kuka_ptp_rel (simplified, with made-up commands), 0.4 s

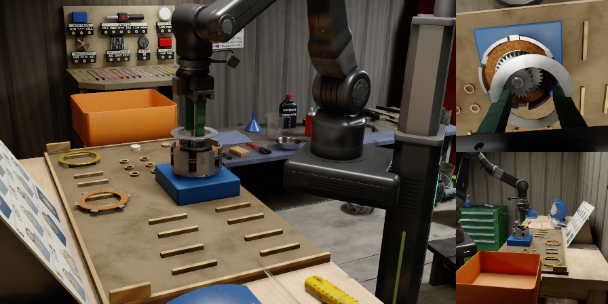R joints -70 29 89 0 62 19, 281 413 1045, 0 1 -100, -77 63 1, 51. Torso joints 500. Base. Camera -251 1359 1357, 41 -86 -32, -90 -43 2

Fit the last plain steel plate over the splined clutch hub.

PTP_REL {A1 1.44, A2 -1.09, A3 2.39, A4 -0.01, A5 -1.28, A6 -1.44}
GRIP(52.2)
